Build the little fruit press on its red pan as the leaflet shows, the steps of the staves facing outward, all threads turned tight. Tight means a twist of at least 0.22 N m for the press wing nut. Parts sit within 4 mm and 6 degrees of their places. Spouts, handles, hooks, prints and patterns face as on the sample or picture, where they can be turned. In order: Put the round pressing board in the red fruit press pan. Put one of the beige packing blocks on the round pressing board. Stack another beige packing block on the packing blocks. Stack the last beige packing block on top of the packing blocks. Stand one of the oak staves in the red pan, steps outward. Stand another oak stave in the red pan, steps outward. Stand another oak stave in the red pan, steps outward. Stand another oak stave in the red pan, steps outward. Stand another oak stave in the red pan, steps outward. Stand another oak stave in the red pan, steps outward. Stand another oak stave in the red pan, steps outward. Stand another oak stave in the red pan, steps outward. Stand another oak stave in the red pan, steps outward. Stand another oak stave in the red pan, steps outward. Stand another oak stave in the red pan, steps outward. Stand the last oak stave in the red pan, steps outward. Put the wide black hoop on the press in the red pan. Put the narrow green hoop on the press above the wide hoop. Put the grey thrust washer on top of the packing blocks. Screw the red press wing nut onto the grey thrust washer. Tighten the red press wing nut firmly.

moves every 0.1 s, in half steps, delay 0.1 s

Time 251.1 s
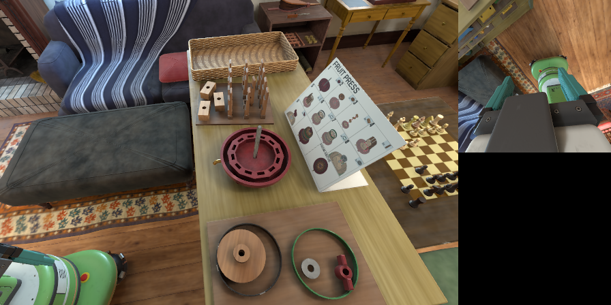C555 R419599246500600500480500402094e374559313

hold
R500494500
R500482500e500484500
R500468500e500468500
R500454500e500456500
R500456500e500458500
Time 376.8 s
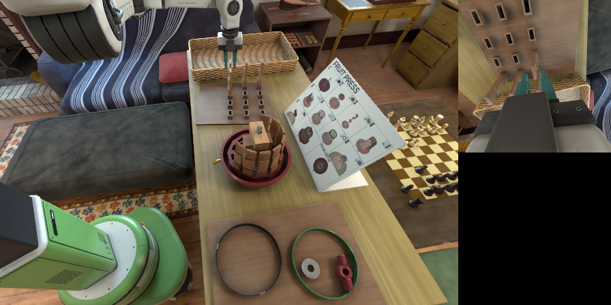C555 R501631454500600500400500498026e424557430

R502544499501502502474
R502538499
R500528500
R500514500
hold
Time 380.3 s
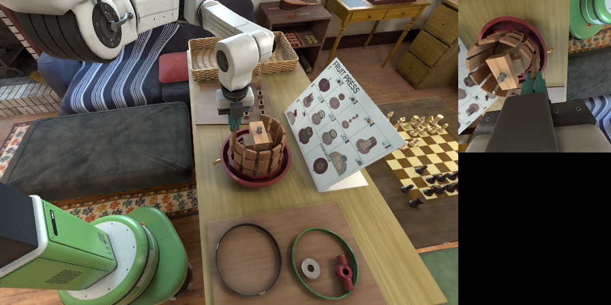C555 R504623355499600500401499485008e463561426

R501518502
hold
hold
hold
R499504498
R499512498501498497500
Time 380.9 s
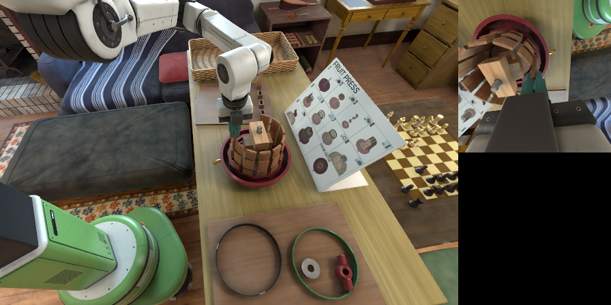C555 R504628355500600500401500485008e462564426

R499516498
R500518500
R500518500
R500520500
R500522500
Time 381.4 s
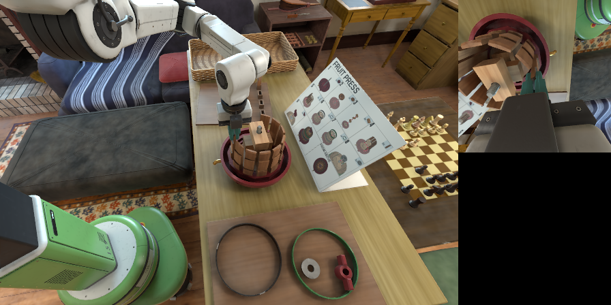C555 R504632355500600501401501484008e461566425

R500524500
R500524500
R500522500
hold
hold
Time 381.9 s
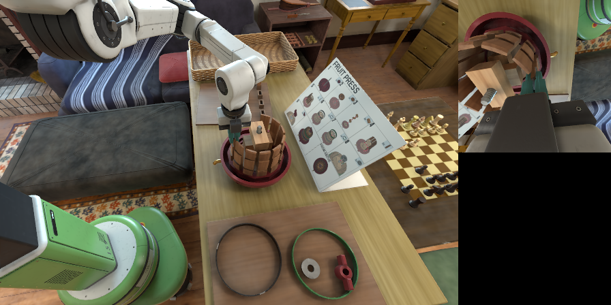C555 R504636355501600501401501485008e460568425

R500506500
R499500498
R499498498
hold
hold
R500498500498500501518
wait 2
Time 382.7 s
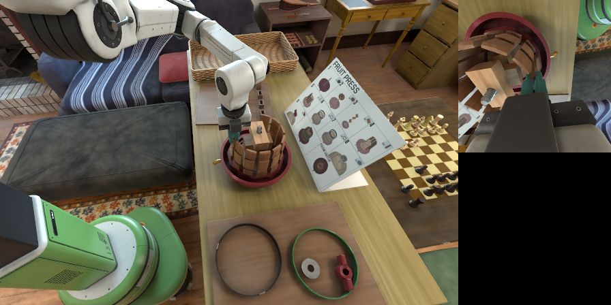C555 R504636355501600501401501484008e460568425

hold
hold
hold
R500494500
R500482500
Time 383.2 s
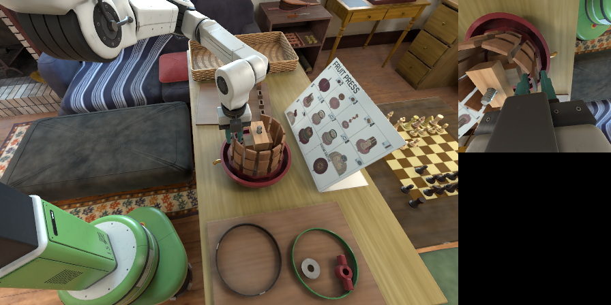C555 R504636355500600500401500484026e460568425

R500462500
R500438500
R502436521
R507458560500502500500
R512482596500504500500
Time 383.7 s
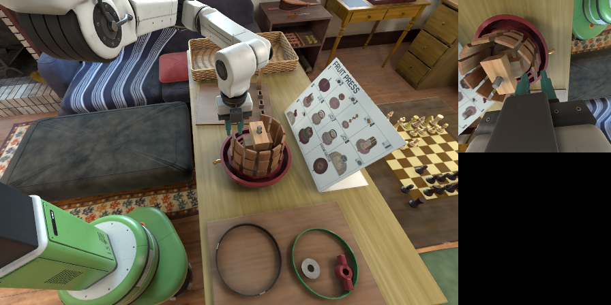C555 R504625356500600500401500485026e460562427

R513494612
R515500614500504500500e425462515
R515502614e438468508
R513502615500504500500
R513502615
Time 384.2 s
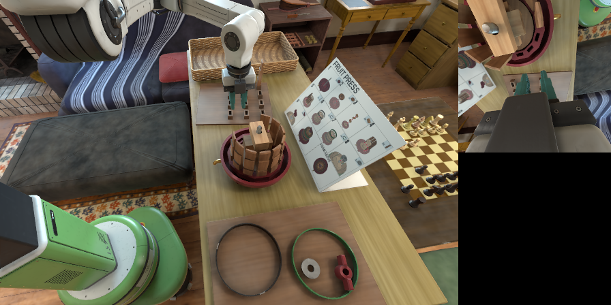C555 R508623384500600500401500488026e441552432

R516504615502504499500
R516502615e472518495
R516502615500504500500e479524495
R513504612500504500500
R515504614
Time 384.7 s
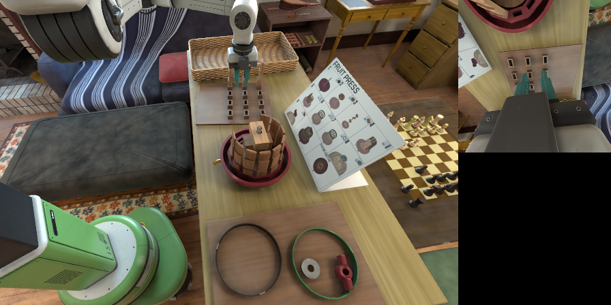C555 R512623415500600499400500491026e431553431

R515502614502504499500
R515502614
R515502614501504502500
R516502612501504502500e540494502
R516502612502504499500e547494502
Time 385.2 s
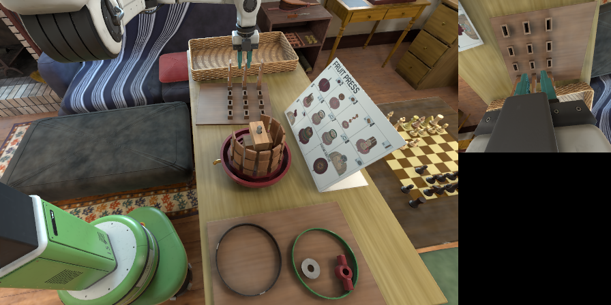C555 R516624445500600499400500494026e435554431

R514508606502504499500e549502498
R513518590e558508497
R511526563
R507528532
R504522509
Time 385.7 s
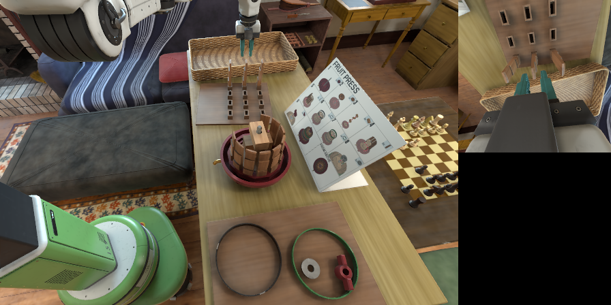C555 R519628470500600499400500496026e449554431

hold
hold
hold
hold
R500510500500502500500
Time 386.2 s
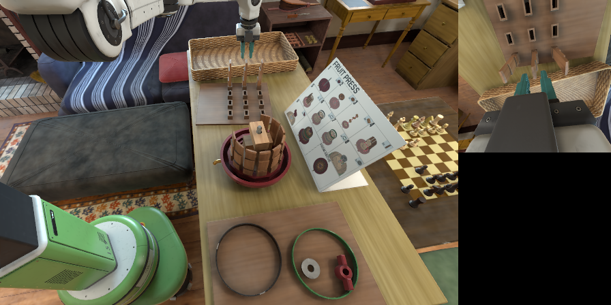C555 R520630472500600500400500496026e450556430

R500524500500504500500
R503538501500504500500
R503544501500504500474
R502538499
R500528500
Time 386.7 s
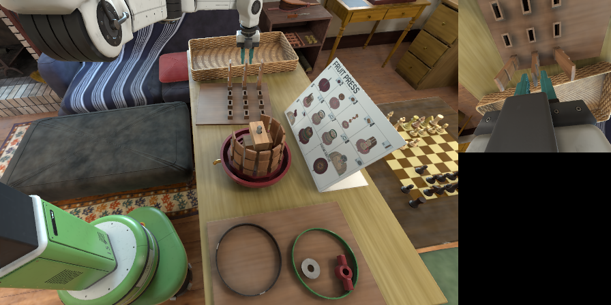C555 R520639472500600499400500500026e452560429

hold
R500504500
hold
hold
hold
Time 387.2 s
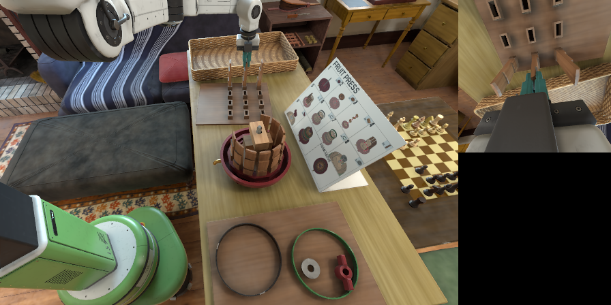C555 R520641472500600500400500500008e453562428

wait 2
R499488498
R499472498
R500448500
R499432496500502500500e481456511
R495430467500504500500
R491438434500506500500
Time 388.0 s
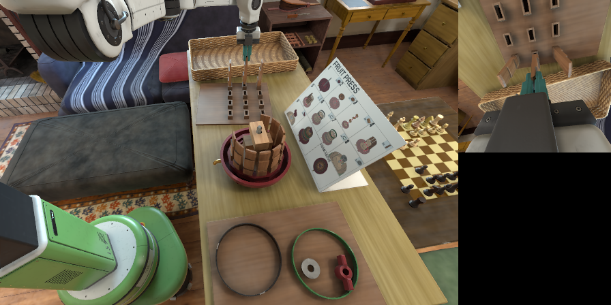C555 R520632472500600500400500500008e450557430

R488452409500508500500
R486460394500510500500
R484466388498512501500
R485466386498512501500e460504498
R485466386497512499500e469510497
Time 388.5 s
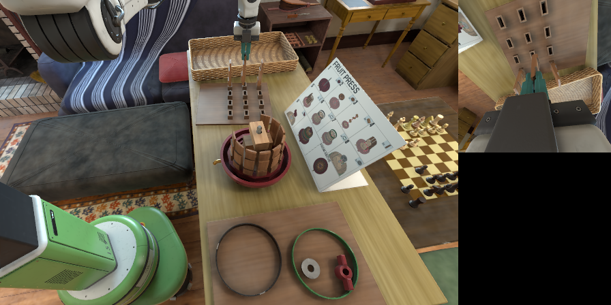C555 R516619448500600501400500508008e436550432

R485466386497512499500
R487466388498512501500
R487466388498510501500
R485466386498510501500
R485466386500512500500e513502501
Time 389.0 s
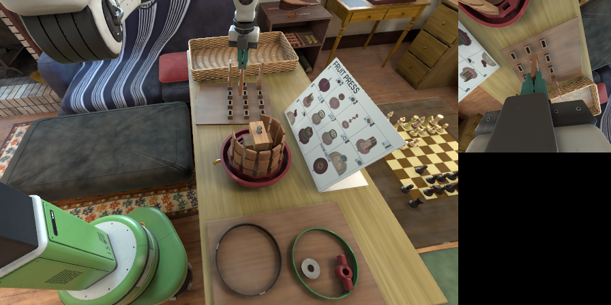C555 R512611419500600500402500518008e431550432

R487466385500512500500
R487466385498512501500
R487464388498512501500
R487466388497512499500
R487474388499512498500
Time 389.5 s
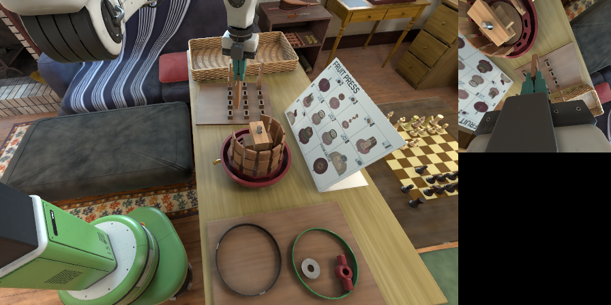C555 R508601390500600501404500529008e438549432

R487488393500510500500e577492496
R489526420498508501500
R495562453498504501500
R498584479
R500588493
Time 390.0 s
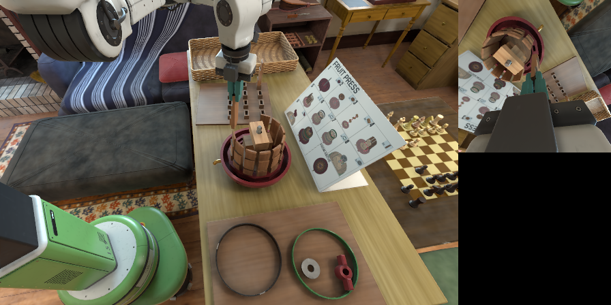C555 R505605367500600500407500536008e453552430

R500586500
R500578500
R500560500
R500538500
R500516500
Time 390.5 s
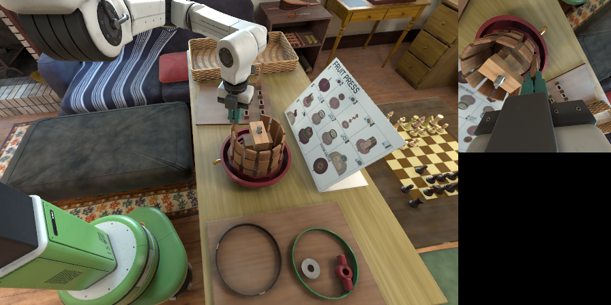C555 R505626366500600500407500536008e450565428

hold
hold
R500504500500502500500
R500512500
R500516500
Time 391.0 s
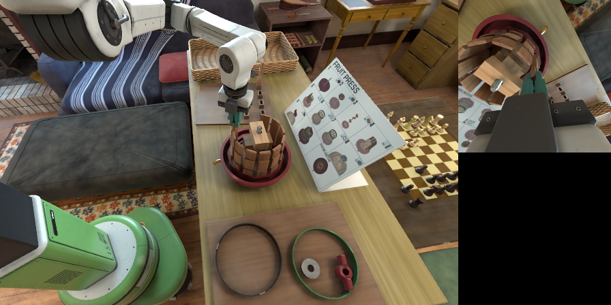C555 R505629366500600500407500537008e450566427

R500518500
R500518500
R499520498
R500522500
R500524500
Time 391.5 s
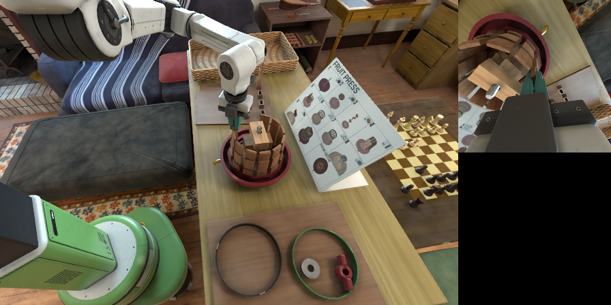C555 R505633366500600500407500537008e449568427

R500522500
R499520498
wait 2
R500506500
R498500501
hold
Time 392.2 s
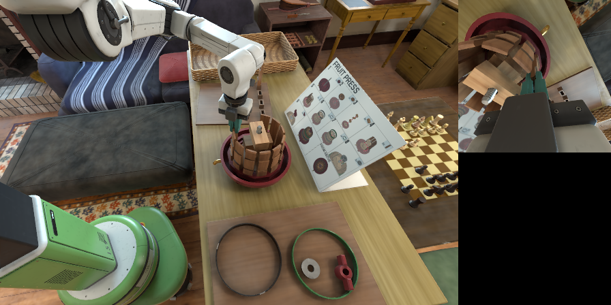C555 R505636366500600500407500537008e449570426

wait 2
R499498498
R499496498
hold
R500496500498500501518
hold
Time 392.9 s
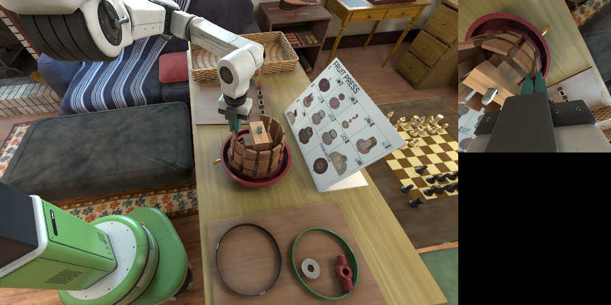C555 R505636366500600500407500537008e449570426

hold
hold
hold
hold
R500498500
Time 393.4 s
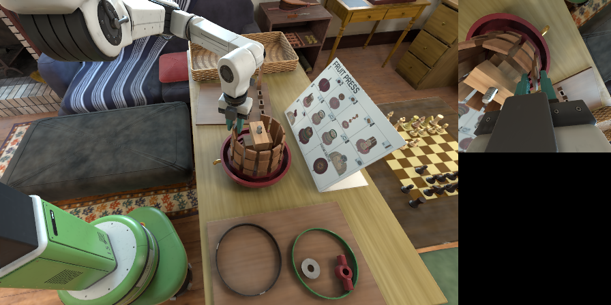C555 R505635366500600499407500537026e448570426

R500490500
R499476498
R499452498
R500436507
R498446543501496502500
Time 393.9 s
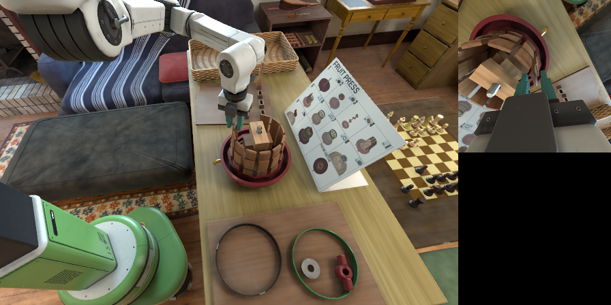C555 R505630366500600499407500537026e449567427

R495470578500490500500
R493490604500488500500
R495502613500488500500
R496506614500488500500e431476501
R496506614500486500500
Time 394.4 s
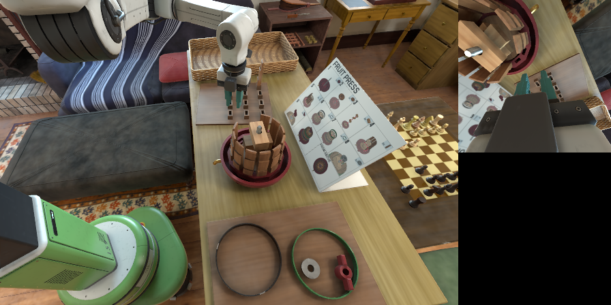C555 R504623386500600499404500530026e434559430

R494504615502486499500
R493506614502488499500
R493504614501488502500
R496506614501488502500
R496506614502488499500
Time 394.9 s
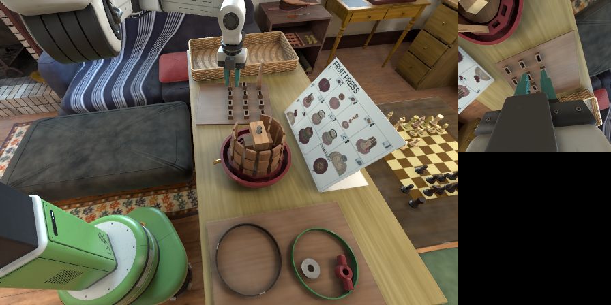C555 R503624417500600499402500518026e422556430

R495504613502486499500e496494501
R493504614502486499500e504494502
R496504614502488499500e515494504
R496506614502488499500
R496504612502488499500
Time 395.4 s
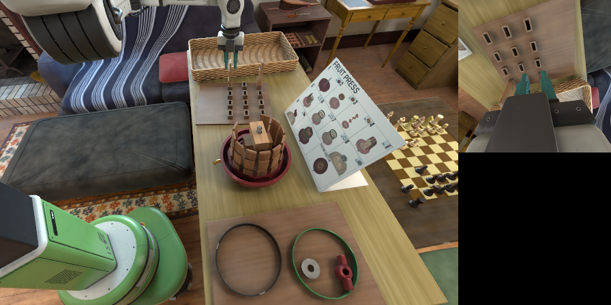C555 R502626447500600499400500506026e422555430

R497508602500488500500
R497512584501490502500
R499518552
R500520522502498499500
R501516504
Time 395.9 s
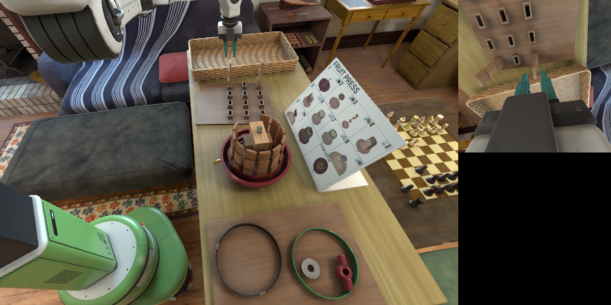C555 R501629471500600499400500497026e430556431

hold
hold
hold
R500510500
R501522502501502502500
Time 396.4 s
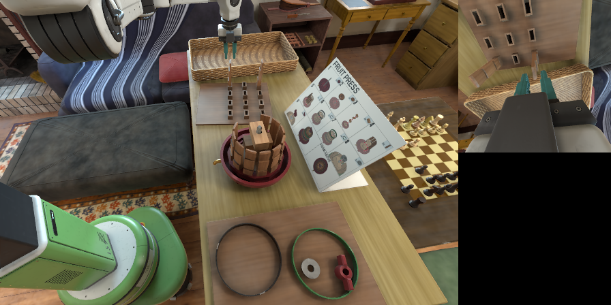C555 R501631472500600500400500497026e431558430

R501536502501504502500e511512498
R501544502500504500474e509516496
R500538500
R500526500
R500512500
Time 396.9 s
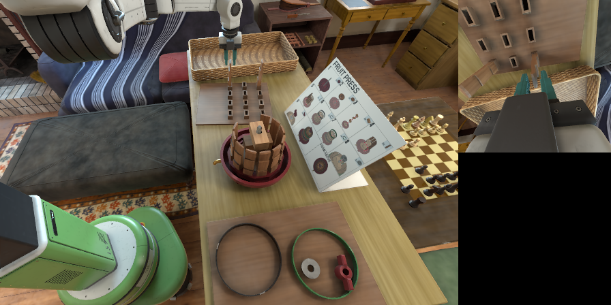C555 R501640472500600500400500499022e433561430

hold
hold
hold
R502488499
R502472499
R500446500
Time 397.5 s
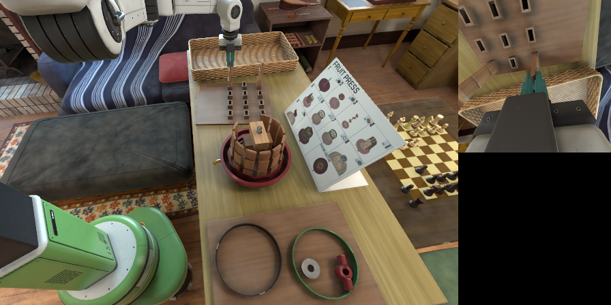C555 R501640472500600500400500499008e433562429

R500428493500502500500
R502426464500510500500
R508436429500518500500e466462504
R510450404500526500500e468466503
R512458390498530501500e473480499
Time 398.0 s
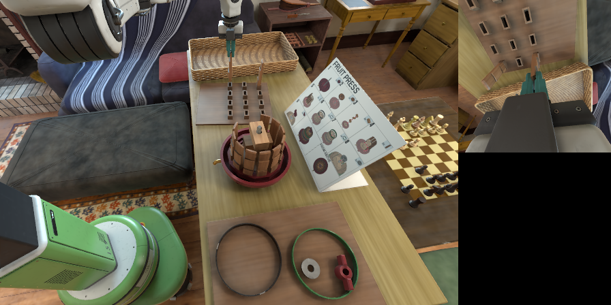C555 R502624465500600501400500506008e427554431

R513462384498530501500e478506496
R513460384498530501500e488510496
R513462384498530501500e497500499
R513460384498530501500e505484504
R515462383497530499500e519494504
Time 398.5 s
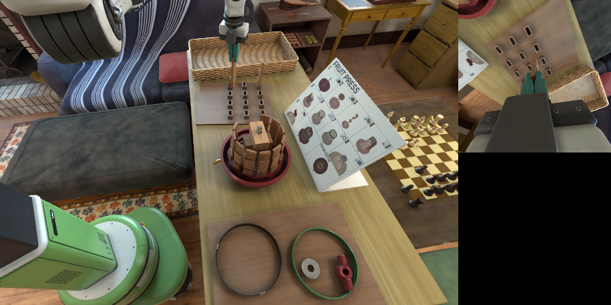C555 R505614436500600501405500533008e423552430

R513460384499532498500e524500503
R513462384500532500500
R513462384498530501500
R514460386498530501500e561502504
R514462386500530500500
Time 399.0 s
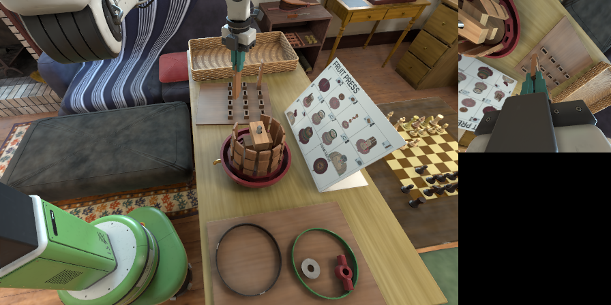C555 R508603405500600501418500558008e430550432

R514468386500530500500
R513480392498528501500
R510520418498522501500e563498496
R505562451499514498500e532518493
R501586477499506498500e507540493
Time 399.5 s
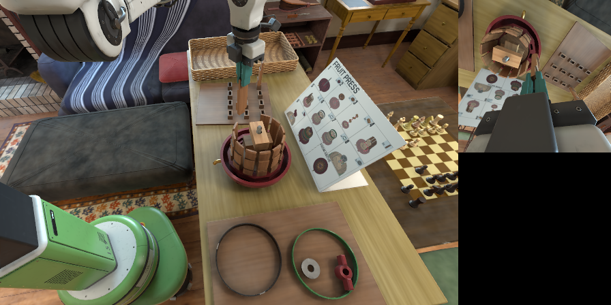C555 R511599377500600501436499576008e450549431

R500592493
R500590500
R500582500500500500500
R500562500
R498540501
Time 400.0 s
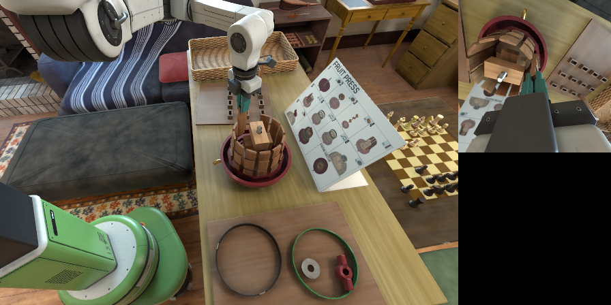C555 R512622375500600500438500578008e449562429

R498518501
R500504500
hold
hold
R500506500
R500516500
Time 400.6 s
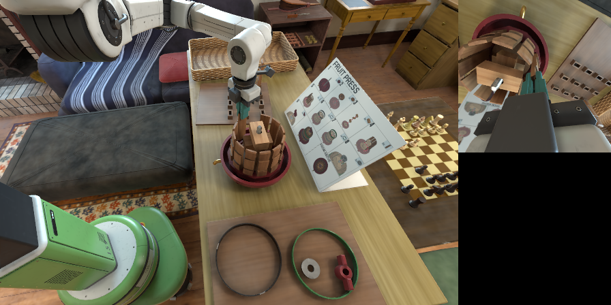C555 R511628375500600500438500578008e448564428

R501522497
R501522497
R500522500
R500526500
R500528500
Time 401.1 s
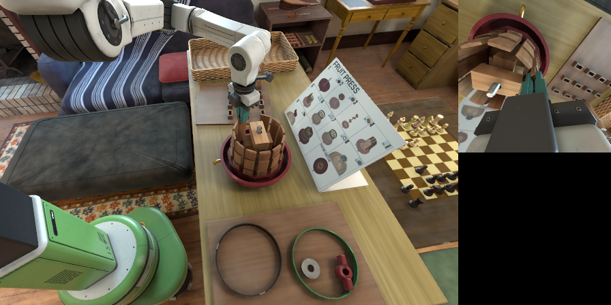C555 R512632375500600501438500578008e448567427

R500526500
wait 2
R500506500
R500500500
R500498500
R500498500500500500500
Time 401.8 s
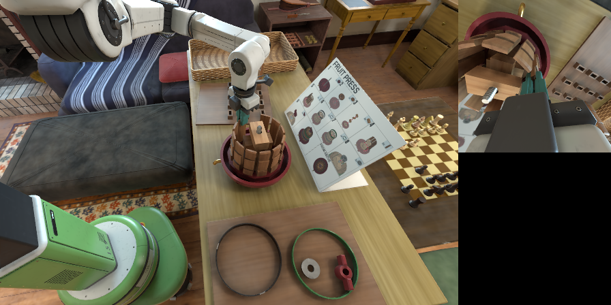C555 R512635375500600500438500578008e448569427

hold
hold
R500498500500500500518
hold
hold
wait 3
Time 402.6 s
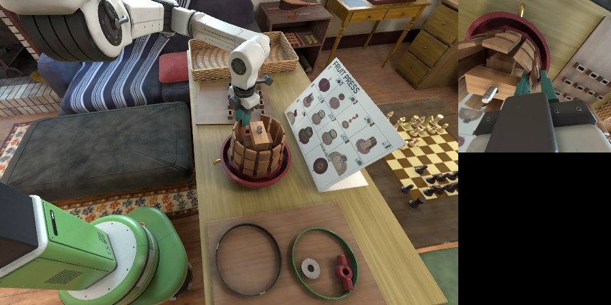C555 R512635375500600500438500578026e448568427

R499492498
R499480498
R500460500500498500500
R501438504500496500500
R504440517500480500500
